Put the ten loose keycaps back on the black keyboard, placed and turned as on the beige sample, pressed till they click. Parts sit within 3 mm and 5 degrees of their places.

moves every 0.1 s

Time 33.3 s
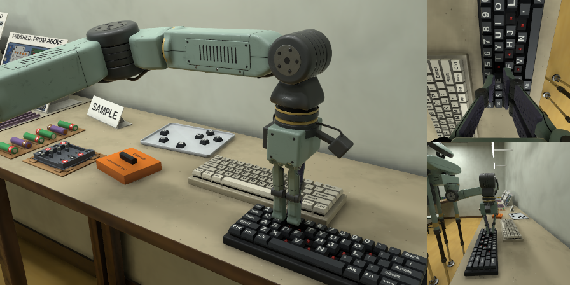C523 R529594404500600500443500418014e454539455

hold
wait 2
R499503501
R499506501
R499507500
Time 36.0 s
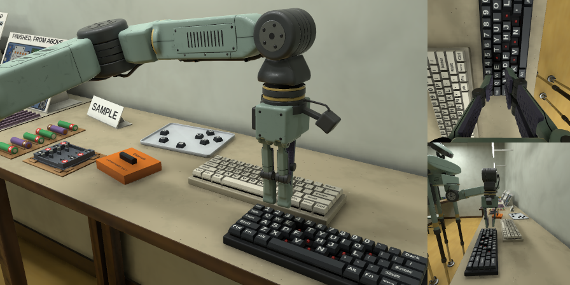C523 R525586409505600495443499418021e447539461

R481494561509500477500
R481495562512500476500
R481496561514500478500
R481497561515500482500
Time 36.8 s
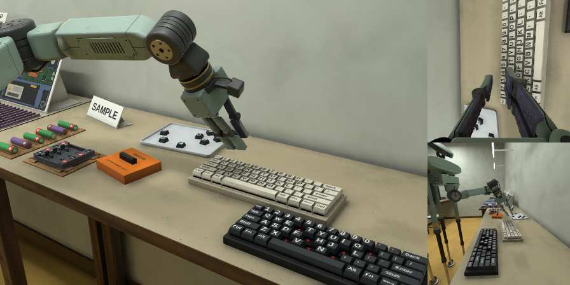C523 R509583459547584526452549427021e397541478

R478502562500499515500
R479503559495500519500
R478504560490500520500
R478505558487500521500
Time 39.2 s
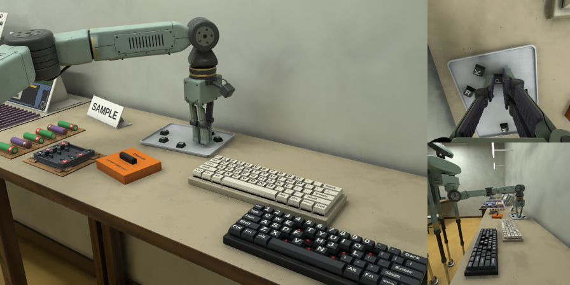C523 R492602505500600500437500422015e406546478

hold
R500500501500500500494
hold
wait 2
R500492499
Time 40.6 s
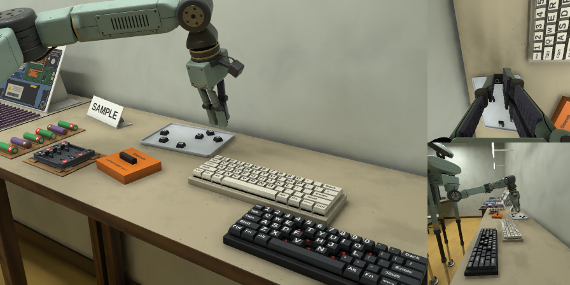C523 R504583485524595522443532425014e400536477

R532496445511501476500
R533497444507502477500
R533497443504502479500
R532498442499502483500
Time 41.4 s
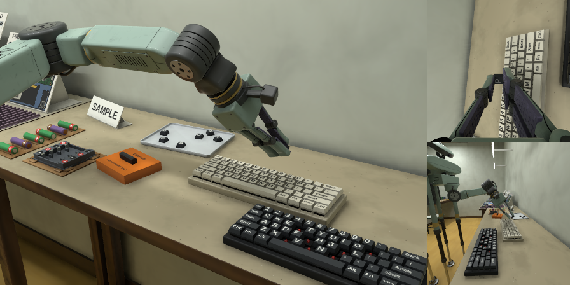C523 R530581438561576523459555427014e418542475

R530503443487502513500
R530504442487501519500
R529504444489501522500e569497460
R529504441491500525500
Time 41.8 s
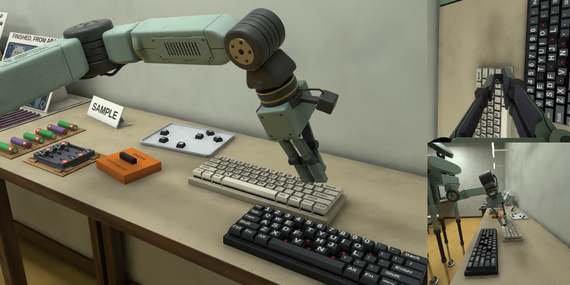C523 R542583414540591507448529420014e445540462

R528504442493500524500
R528505442495499522500
R528508446497499519500
R520516462499499513500
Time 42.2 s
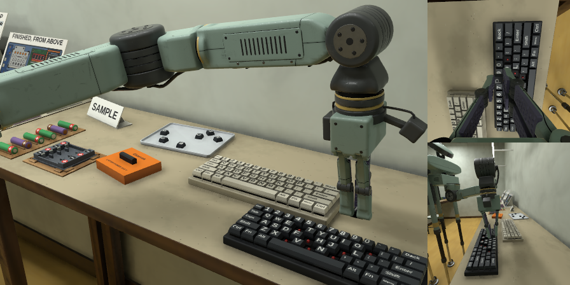C523 R553585391508600500443504418014e471539435

R510523480500499508500
R504522495
R501515500500500501500
R500508501
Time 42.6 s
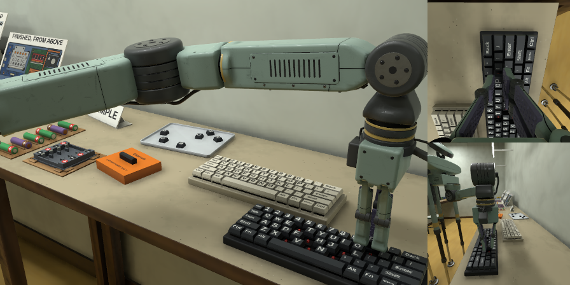C523 R556593385500600500443500418014e476542426

hold
hold
hold
R501503500
R501506500500499500500
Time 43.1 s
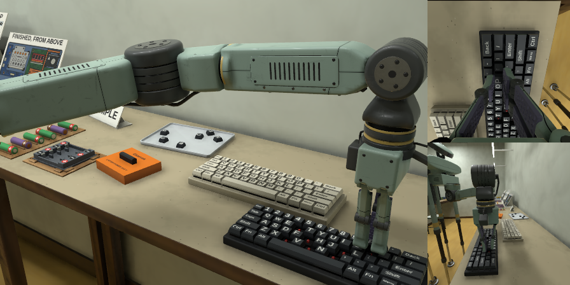C523 R556594385500600500443500418014e476543426

R501507500
R501505500500500500514
R500502500500500500507
hold
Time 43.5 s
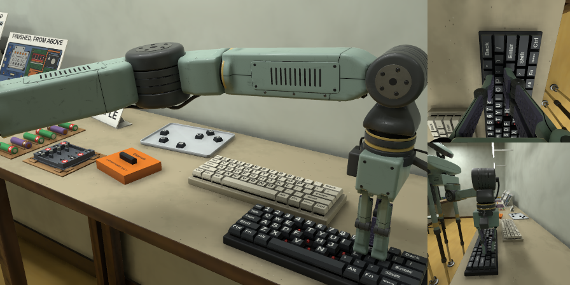C523 R556596385500600500443500418020e476544426

hold
hold
hold
R498497498498500501500
R496495496495500503500
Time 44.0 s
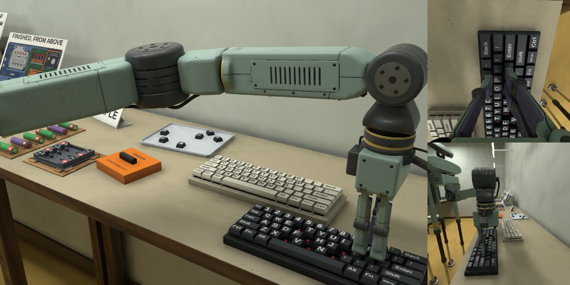C523 R556595385499600498444498417022e476544426

R495496495494500504500
R495500494495500504500
R497505495497500502500
R499508498
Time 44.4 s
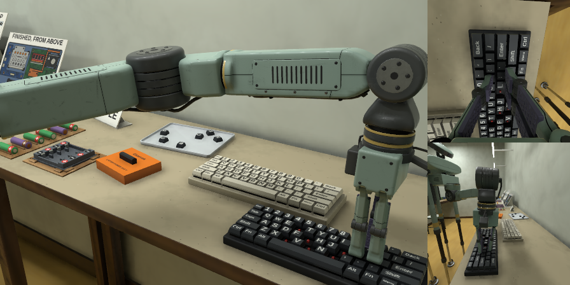C523 R554596383495600492444490418022e476545426

R500507500
hold
hold
R499496500
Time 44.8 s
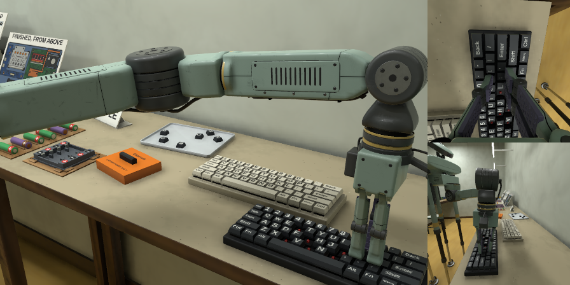C523 R554596383495600492444491418021e476545427

R499487501
R497476507500502497500
R494470517500503493500
R487478535501504488500
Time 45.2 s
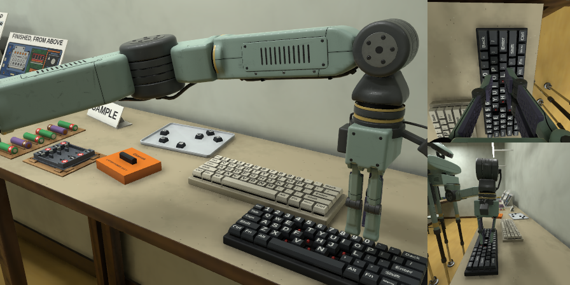C523 R552587387501600492441495419022e474541431

R480488551503504483500e456499563
R476495560505505478500e442504570
R476496560507505476500e435505564
R477496559510504476500e434505553
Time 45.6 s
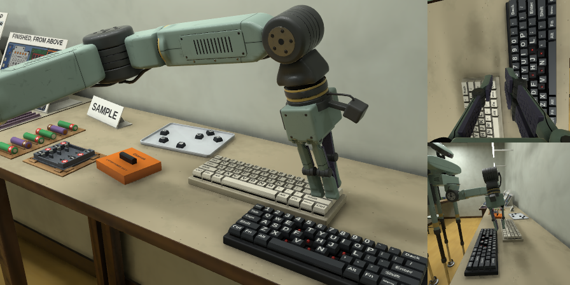C523 R543584411532595500438521424022e452542457

R476496560513503476500e430507546
R475496561515503479500
R475497559516503483500
R475498560516502490500
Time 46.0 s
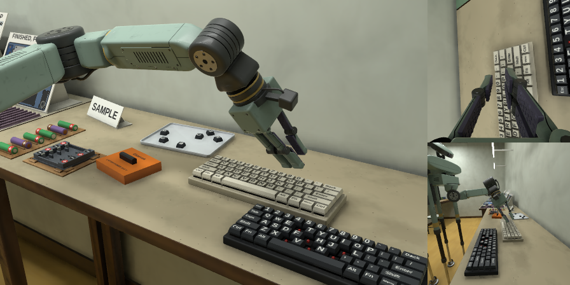C523 R533583436558580516446553435022e424544473

R475499560515501496500
R475500560512501503500
R474501559509501509500
R474502559505501515500
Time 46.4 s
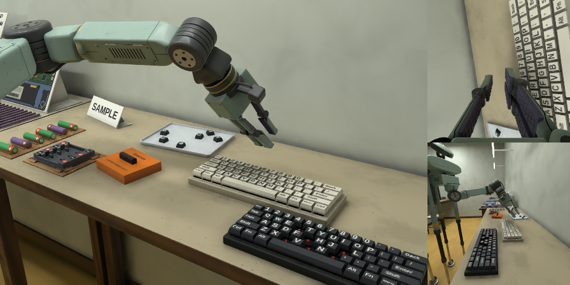C523 R523583461554579528441559445022e407541477

R473503560502502520500
R473504558497503522500e497491499
R472504559493504524500e506493498
R472504558489504524500e514497498
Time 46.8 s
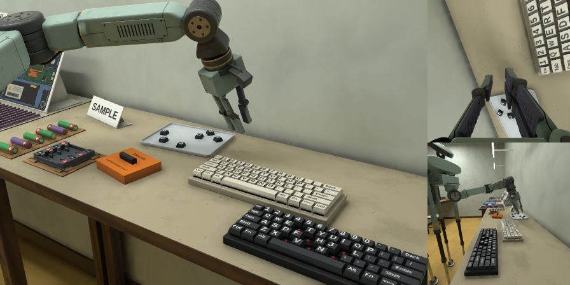C523 R512584486528594521423535446022e404537477

R473505558488505523500
R474510555488505519500
R477518550489505515500
R485526533492505511500
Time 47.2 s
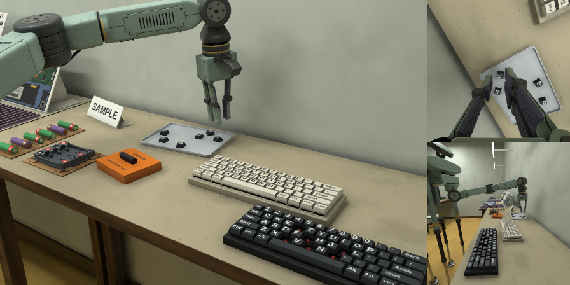C523 R501589507504600503415505448022e413538476

R493531514495505507500
R499526502
R500516500
R500507500501501500500
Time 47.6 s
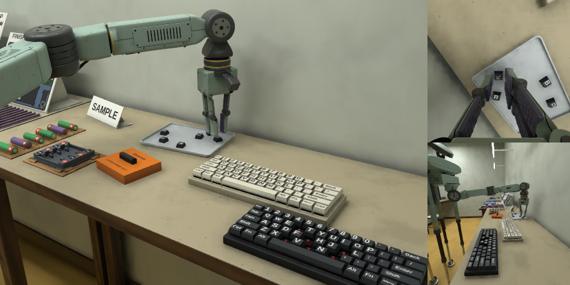C523 R501598509500600500413500451022e417543475

hold
R501501500
hold
hold
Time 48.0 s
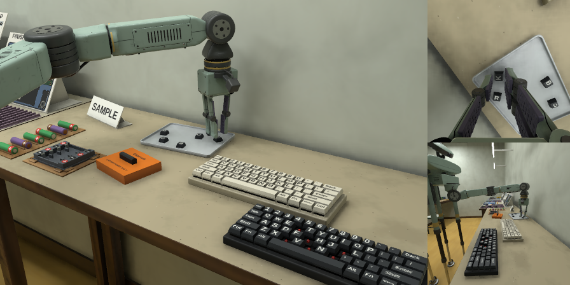C523 R501599509500600500412500452022e417543475

R500504500
R500508500
R500509500
R500505500
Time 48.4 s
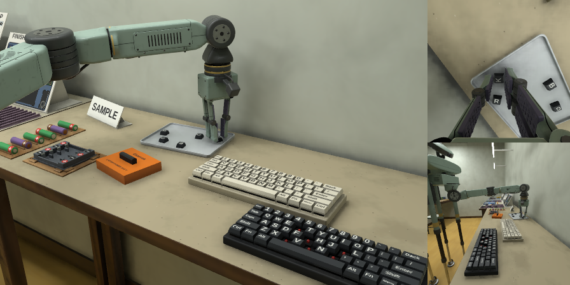C523 R501601509500600500412500452022e417545476

hold
hold
R501500500500500500487
hold
hold
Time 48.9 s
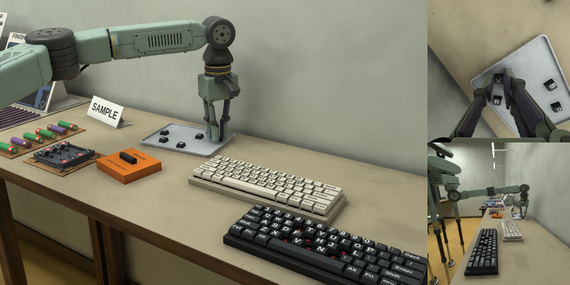C523 R501601509500600500412500452015e417545476

hold
hold
hold
hold
R500500500500500500504
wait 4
R500492500
R500482499
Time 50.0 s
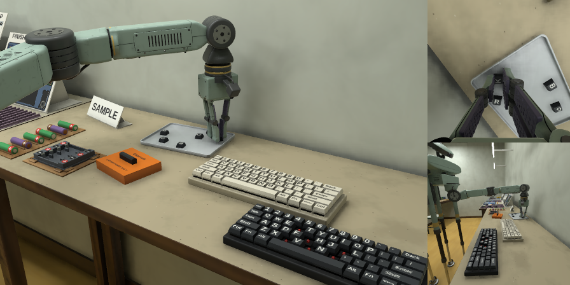C523 R501601509500600500412500452014e417544476

R501468498502498498500
R503461493505496495500
R510465474509495491500
R519475454512495487500
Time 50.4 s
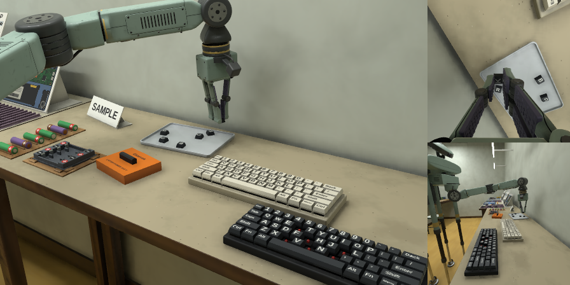C523 R503587505507600507415509449014e413537476

R525486440513495482500
R526492438512495478500e476500503
R527496435510495475500e482506503
R527496435507496475500
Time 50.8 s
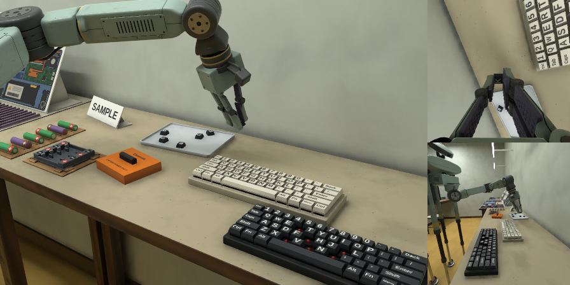C523 R513582479534590526427543447014e403535477

R526497436503497478500
R526498435499497480500
R526499435494498486500
R525500435490498492500
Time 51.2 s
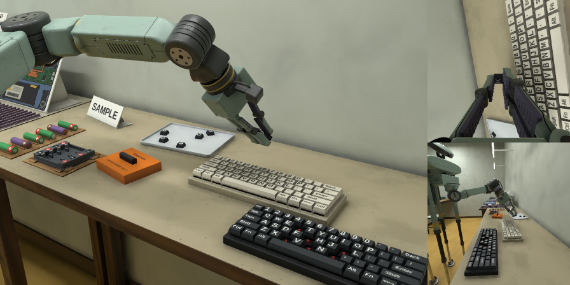C523 R523581453555578528443560444014e409538476

R525501436487498500500
R525503433485497507500
R524503434484497514500
R523504434484496519500e567499469
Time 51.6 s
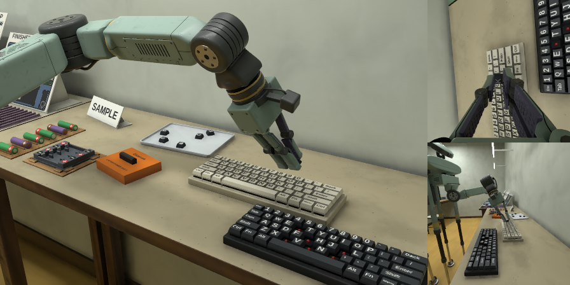C523 R533582426548587514442543431014e431538470

R523504435487496522500e571500459
R523505434489495524500
R522505436493495523500
R521507439496494520500
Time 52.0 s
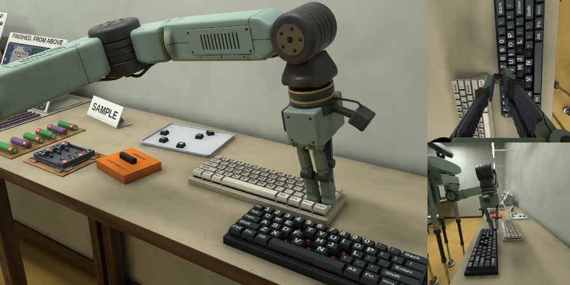C523 R542584399516599501438511422014e459537450

R515516455498495515500
R508524475499495509500
R503523492499497504500
R502515498500498501500
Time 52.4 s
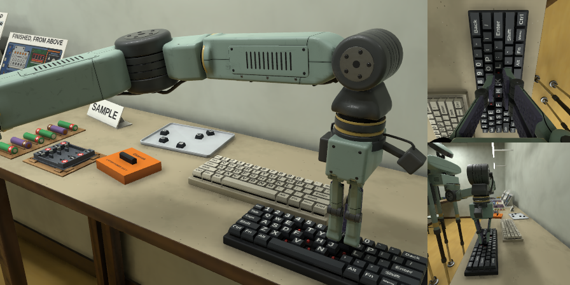C523 R546592386500600500442500418014e471540435

R501507500
hold
hold
hold
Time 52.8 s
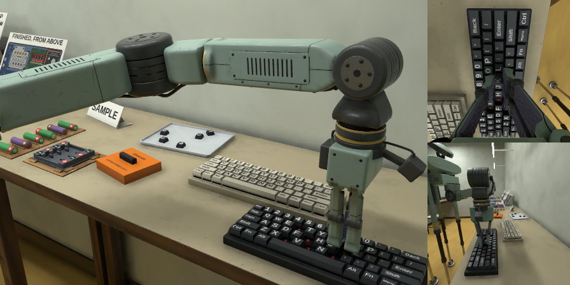C523 R547594386500600500443500418014e471541435

hold
R500504500
R499507500
R499508500
R500505500500500500514
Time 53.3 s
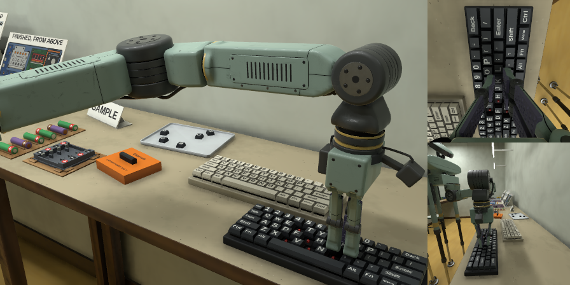C523 R546596386500600500443500418014e471542435

R500502500500500500507
hold
hold
hold
hold
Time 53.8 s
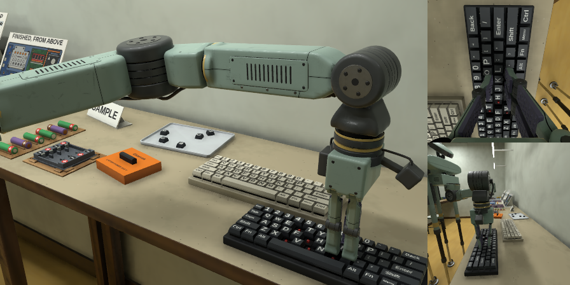C523 R546596386500600500443500418021e471543435

R499497498497500501500
R497495495495500503500
R496496494494500504500
R495499493495500504500
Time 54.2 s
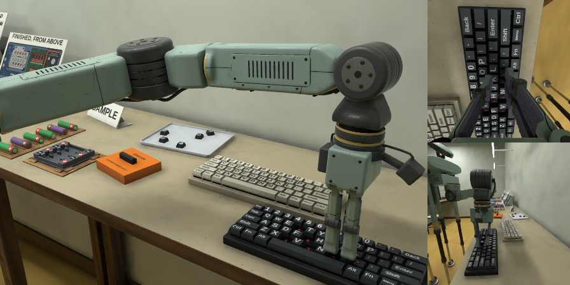C523 R545595384496600494443493418021e471543435

R497505496
R498509498499500501500
R500508500
hold
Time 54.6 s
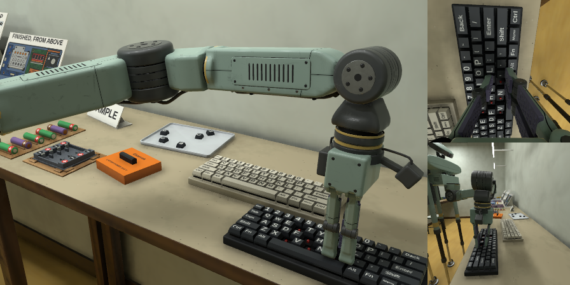C523 R545596384495600492443491418021e471545436

hold
R499497500
R499488501499500500500
R497476508500499497500
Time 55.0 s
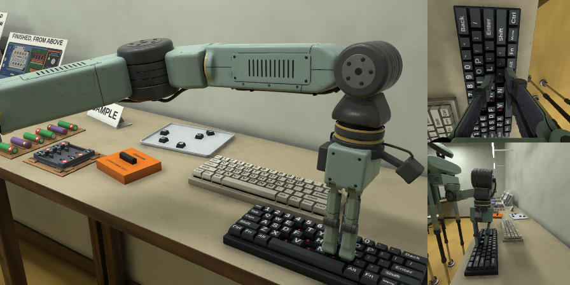C523 R544593384495600492443491418021e471544436

R493470518501498494500
R485477536501497488500
R479488553502497483500
R475495563504496478500e435503563
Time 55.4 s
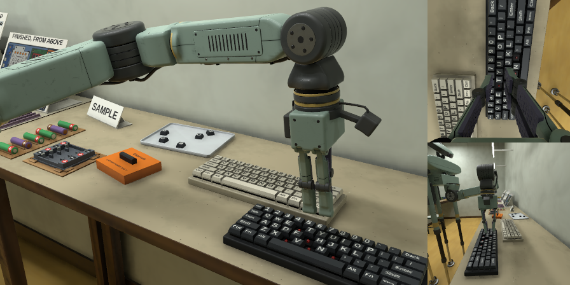C523 R538585401515599495446504416021e458539451

R475496562507496476500e431506555
R475496562509496475500
R475496562511495476500
R475497562512495479500
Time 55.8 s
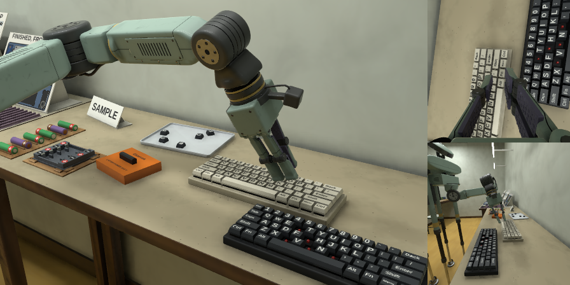C523 R528583426548587510458533415021e429541471

R474498561513495484500
R474498561512495489500
R474498561511494495500
R474500561508494502500
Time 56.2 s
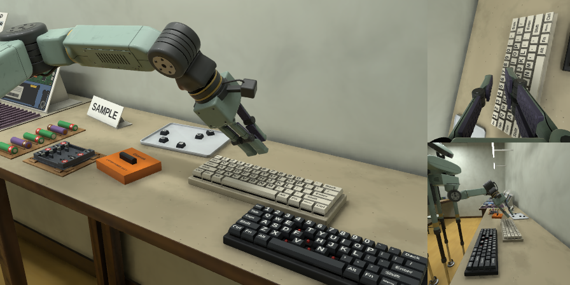C523 R517583452558577527470551419021e404543478

R473501563505494507500
R472502562501494513500
R471503562497494517500
R472503561492495520500e495493499
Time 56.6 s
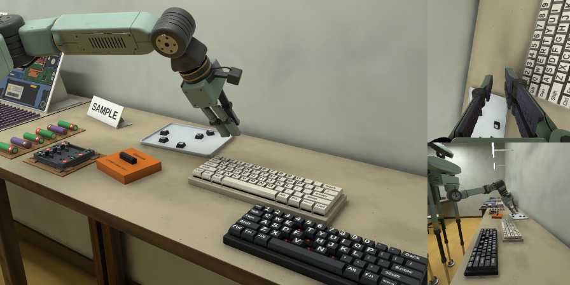C523 R506584477540586530467545417021e393539478

R472504560488496521500
R472504559486496521500
R472505558485497520500
R473510558485497517500
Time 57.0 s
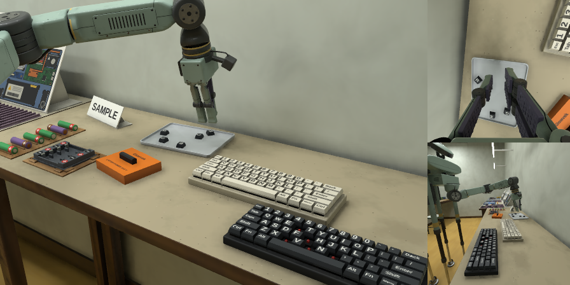C523 R494585502513598512462516409021e397537477

R475517553487497514500
R484526534491497510500
R493531514494497506500
R499526502
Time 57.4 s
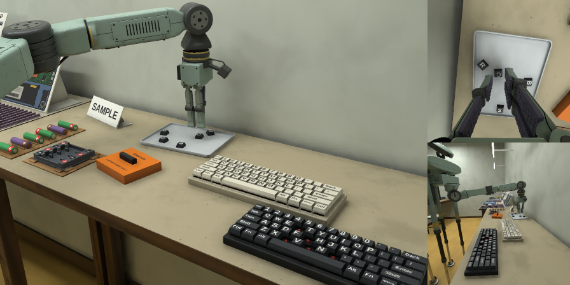C523 R489596514500600499465499406021e406541477

R500517500
R501507500
hold
hold
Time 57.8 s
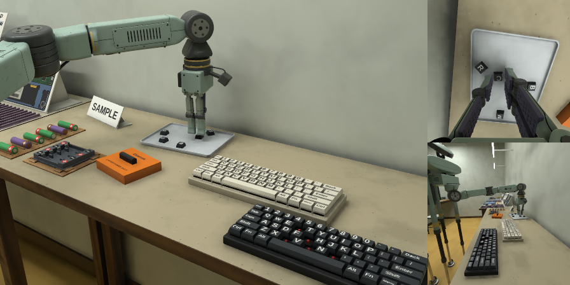C523 R489599514500600500465500406021e406544478

hold
R500504501500498500500
R500508501500497500500
R500508501
R500505500
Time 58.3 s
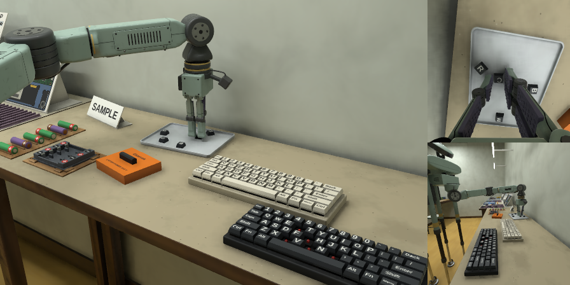C523 R489601514500600500468500405021e406545478

R500502500
hold
hold
R500500500500500500488
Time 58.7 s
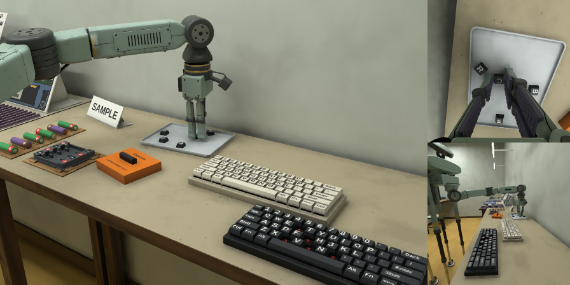C523 R489602514500600500468500405021e406545478

hold
hold
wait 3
R500500500500500500494
hold
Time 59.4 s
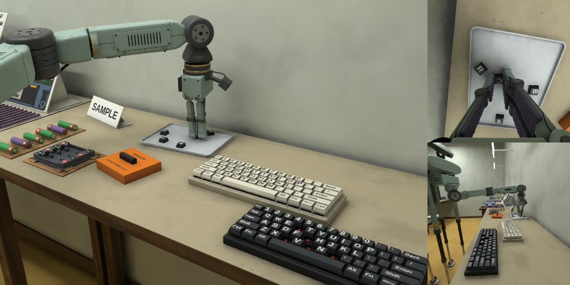C523 R489602514500600500468500405014e406545478

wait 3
R500492500
R500482500501501500500
R501469498503507498500
R502462493505514496500
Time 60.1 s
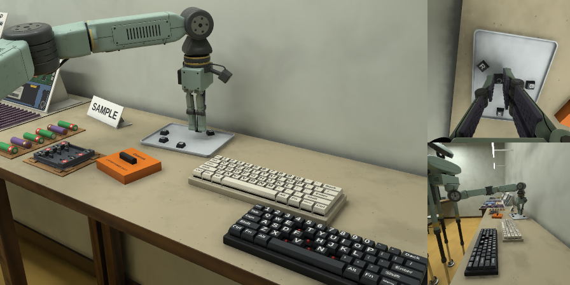C523 R489595514501600502464502407014e405541477

R508465476510519494500
R515473457515522491500e472490500
R521485443519524488500
R522492440520524486500
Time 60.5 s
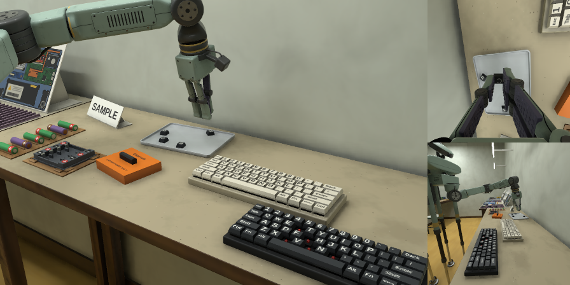C523 R494583499516597519440525424014e395536477

R522496437520524485500
R522496437519524485500
R522497438517523488500
R522498436514523490500
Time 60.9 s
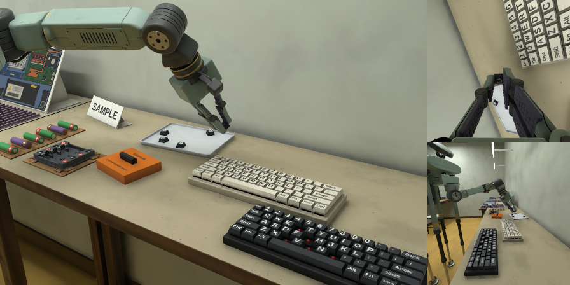C523 R503582473544583535428556458014e390535477

R521499437509522496500
R521500436506523501500
R521501437502522508500
R520502437499522513500e548491494
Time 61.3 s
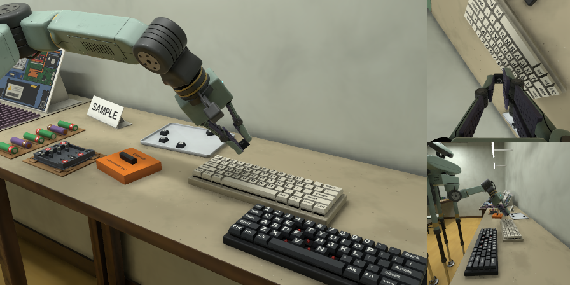C523 R511582447554580527419558489014e401533476

R520503436497523519500e558490489
R519504436496523523500e566492483
R518504437496523525500
R518504437496523525500
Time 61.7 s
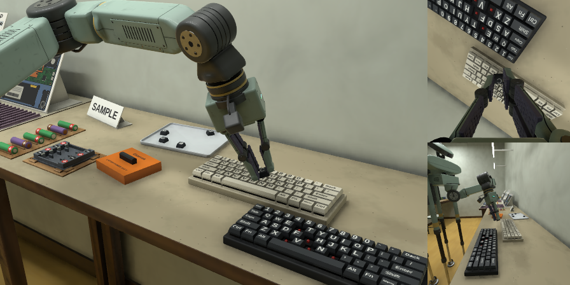C523 R519583420532594508406531516014e427529469

R518505437497524523500
R517508440499524521500
R512517457500521516500
R507524476500518510500
